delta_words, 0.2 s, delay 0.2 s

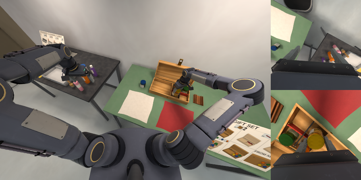R 383 682 468, 0 100 0, -92 0 -39, 58. L -343 456 395, 0 99 12, -100 0 0, 110. Base. Head 0 55. Camera 788, 0 82 57, 100 0 0

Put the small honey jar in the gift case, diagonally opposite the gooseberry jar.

R down 34 away 1 tipaway 0 open 12 L right 0 B500500500
